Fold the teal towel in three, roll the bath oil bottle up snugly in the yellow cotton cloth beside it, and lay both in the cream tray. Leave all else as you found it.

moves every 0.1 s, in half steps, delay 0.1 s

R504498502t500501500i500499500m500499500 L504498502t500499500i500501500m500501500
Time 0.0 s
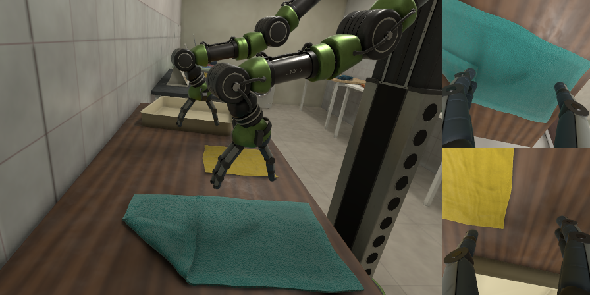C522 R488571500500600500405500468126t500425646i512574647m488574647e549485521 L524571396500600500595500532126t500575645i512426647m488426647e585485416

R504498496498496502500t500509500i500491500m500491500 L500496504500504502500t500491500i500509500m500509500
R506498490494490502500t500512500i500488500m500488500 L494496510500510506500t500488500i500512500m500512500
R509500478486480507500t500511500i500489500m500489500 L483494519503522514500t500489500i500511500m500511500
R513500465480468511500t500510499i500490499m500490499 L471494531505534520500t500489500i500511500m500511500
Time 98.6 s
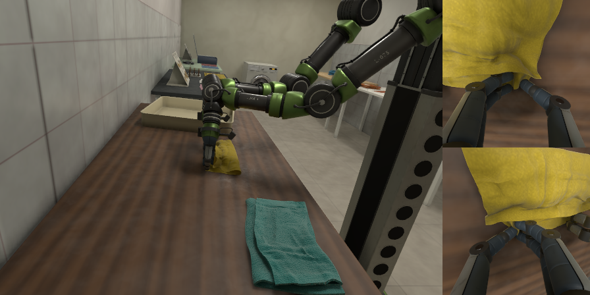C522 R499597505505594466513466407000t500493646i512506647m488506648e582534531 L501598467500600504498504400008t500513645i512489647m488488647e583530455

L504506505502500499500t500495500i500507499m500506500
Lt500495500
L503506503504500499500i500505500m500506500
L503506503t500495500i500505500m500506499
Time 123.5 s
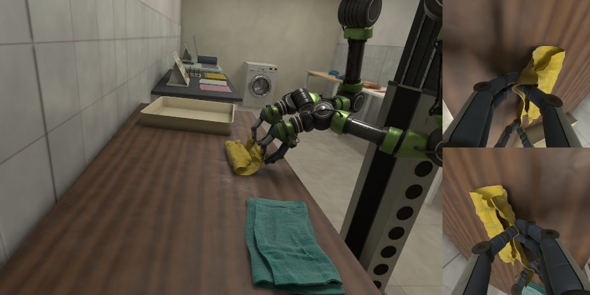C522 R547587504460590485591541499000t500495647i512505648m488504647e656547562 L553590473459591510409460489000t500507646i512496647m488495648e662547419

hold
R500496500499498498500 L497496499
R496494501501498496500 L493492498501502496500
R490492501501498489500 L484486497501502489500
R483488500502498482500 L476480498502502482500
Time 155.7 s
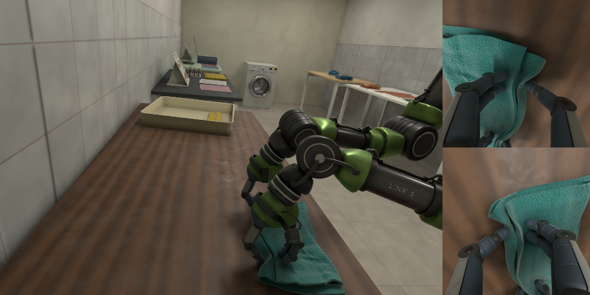C522 R541597403511599500598489485025t500480645i512522647m488521647e635545424 L539597360512599500401511488028t500522645i512477646m488477646e631546333

R510502502t500505500i500494500m500495500 L510502498t500495500i500505500m500504500
R510502502t500506500i500494500m500495500 L510502498t500495500i500505500m500505500
Rt500501500i500494500m500494500 L511504499t500495500i500505500m500505500
R507502501i500493499 Lt500495500i500505500
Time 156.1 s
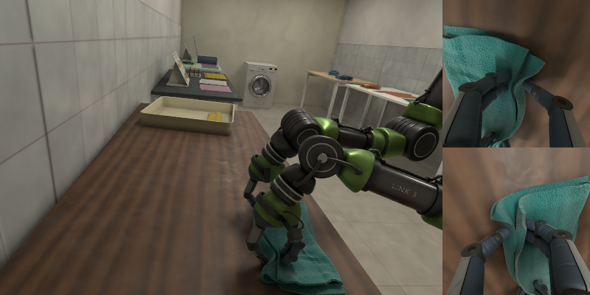C522 R542596403511599500598489485018t500483646i512518647m488517647e636545424 L540597360511599500401511488020t500518646i512481647m488481646e632546333

Rt500500499i500493499m500494499 Lt500494500i500505500m500505500
Ri500493499m500494499 L505504498t500494500i500505500m500505500
R503504501i500493499m500494499 Lt500493499i500506500
Rm500495500 Lt500493499m500505500
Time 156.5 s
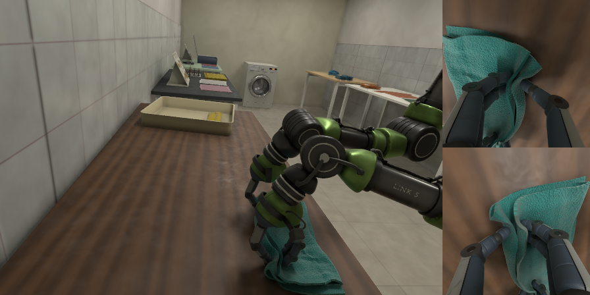C522 R542596403511599500598489485014t500482646i512513647m488513647e636546424 L540597360511599500401511488012t500513646i512484647m488484647e632546333

Ri500494500m500495500 Lt500498499i500504499m500506500
Rt500501500i500494500m500494500 Li500502499
Ri500498499m500493499 Lt500495498i500505499m500503499
Ri500496499m500497499 Lt500490496i500507497m500505497
Rt500506498i500493498m500495498 Lt500487495i500510497m500508497
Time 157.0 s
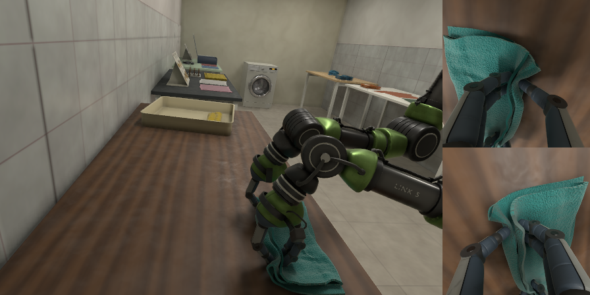C522 R543596403511599500598489485012t500481646i512511648m488510648e636546424 L541597360512599500401511488009t500511646i512485647m488485647e632546333

Rt500510497i500490497m500493497 Lm500508497
Rt500512496i500489496m500491496 Li500510497
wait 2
R503498501 L504498498
R505490502 L505490498
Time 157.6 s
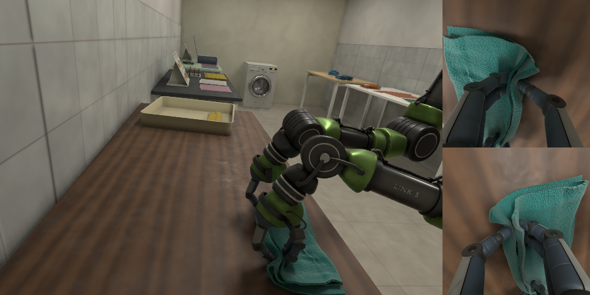C522 R542596403511599500598489485008t500484645i512509647m488509646e636546424 L541597360512599500401511488007t500510645i512485647m488486646e632546333

R509474500 L510476498
R513460500m500492497 L513462499
R517450499 L517452499
R518450501 L518450501
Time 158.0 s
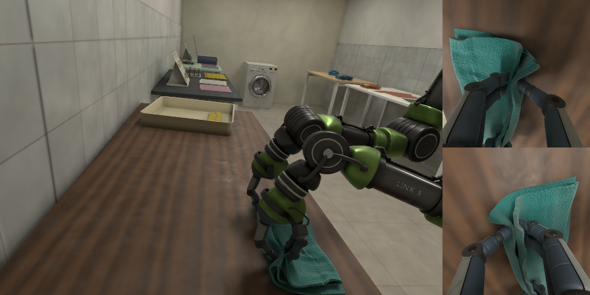C522 R544592403511599500598489485007t500484645i512508647m488508646e638546424 L542592360511599500401511488006t500509645i512486647m488486646e634547332

R515460500 L515458500
R509472500 L509470500
R504484500 L504484500
hold
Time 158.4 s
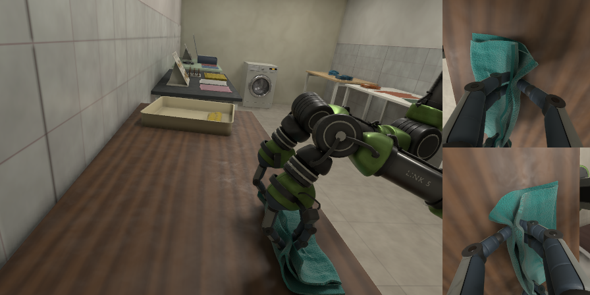C522 R546585403511599500598489485007t500484645i512508647m488508646e638546424 L544585360511599500401511488006t500509645i512486647m488486646e634547332

hold
hold
R506488499 L506488499
R511474499 L509474500
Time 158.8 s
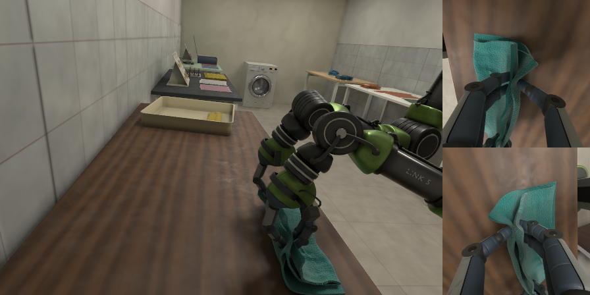C522 R546585403511599500598489485007t500484645i512508647m488508646e638546424 L544585360511599500401511488006t500509645i512486647m488486646e634547332

R515452500 L515452500
R517432499 L517432499
R512414501 L511414499
R501404502499502503500 L498404501499500503500
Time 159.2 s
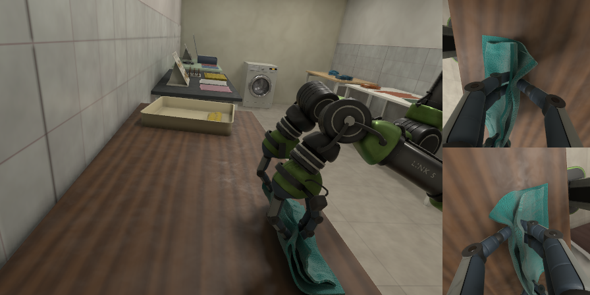C522 R548576403511599500598489485007t500484645i512508647m488508646e637546424 L546577360511599500401511488006t500509645i512486647m488486646e633546333

R480396505500502504500 L477396504501502506500
R461392507501504506500 L459392506500502509500
R451390507500504509500 L444388508500504509500
R446390507500504509500 L439388510500504509500
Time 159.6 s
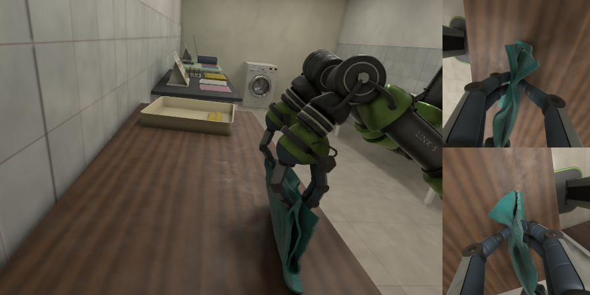C522 R543556404507600499598493483007t500484645i512508647m488508646e628542422 L540556361507600500401506489006t500509645i512486647m488486646e624542336

R447392509501504511500 L441390509500504509500
R451398509501504508500 L447396509500502509500
R461418507501504508500 L457416506501502508500
R473442503 L471440504501502506500
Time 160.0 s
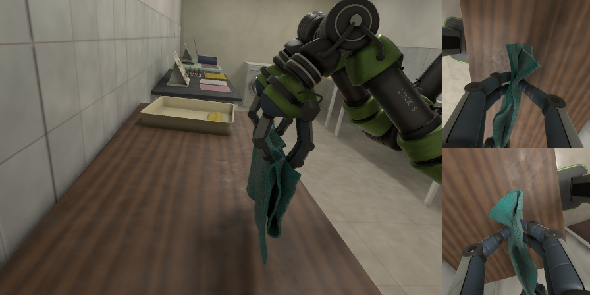C522 R534540406502600500598498481007t500484645i512508647m488508646e616535419 L531540362502600499400502491006t500509645i512486647m488486646e611535341

R487468501 L486468502
hold
L500496500
hold
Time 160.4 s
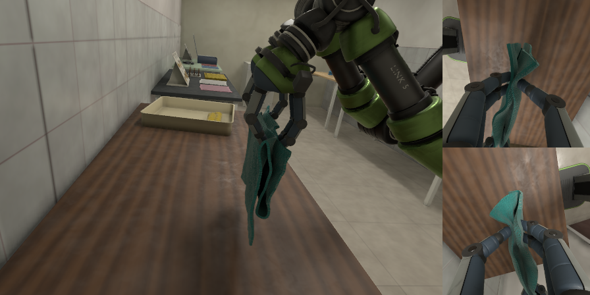C522 R531534406501600500598499480007t500484645i512508647m488508646e613533419 L527534363500600500400500492006t500509645i512486647m488486646e608533342

R502498499
hold
hold
hold
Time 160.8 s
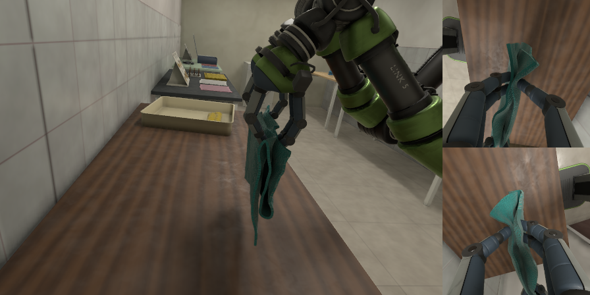C522 R531534406501600500598499480007t500484645i512508647m488508646e613533419 L527534363500600500400500491006t500510645i512486647m488486646e608533342

hold
hold
hold
hold
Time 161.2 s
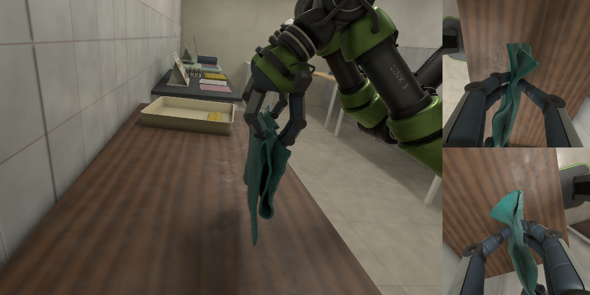C522 R531534406501600500598499480007t500484645i512508647m488508646e613533419 L527534363500600500400500491006t500510645i512486647m488486646e608533342

hold
hold
hold
B501497500
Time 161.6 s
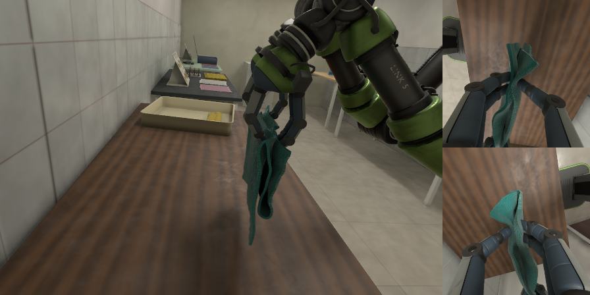C522 R531534406501600500598499480007t500484645i512508647m488508646e613533419 L527534363500600500400500491006t500510645i512486647m488486646e608533342

B502493500
B503487500
R501498506498500501500 B504482500
B506477500
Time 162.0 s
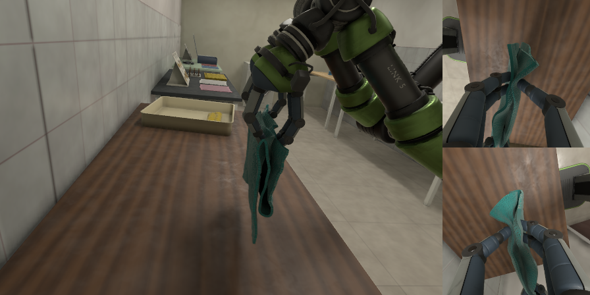C522 R531534409501600500598499480007t500484645i512508647m488508646e612533424 L527534366500600500400500491006t500510645i512486647m488486646e607533347

B507472500
B508467500
B510462500
B511458499
